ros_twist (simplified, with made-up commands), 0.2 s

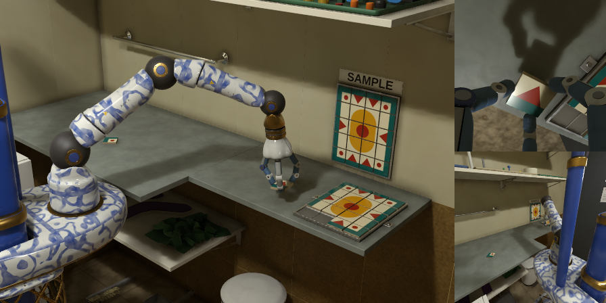R 555 -354 57, 9 -11 -99, 18 -98 13, 50, tips 0 -30 146, 30 17 146, -31 17 146. Base. Camera -648 -1420 838, 62 68 -39, 74 -68 1

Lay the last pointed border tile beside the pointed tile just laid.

twist: {linear: {x: -0.058, y: -0.140, z: 0.001}, angular: {x: 0.00, y: -0.07, z: -0.32}}
gripper: {position: 0.036}
thumb: {thumb_x: 0.000, thumb_y: 0.000, thumb_z: 0.000}
index: {index_x: 0.000, index_y: 0.000, index_z: 0.000}
middle: {middle_x: 0.000, middle_y: 0.005, middle_z: 0.000}
cmd_vel: {linear: {x: 0.000, y: 0.000}, angular: {z: 0.00}}
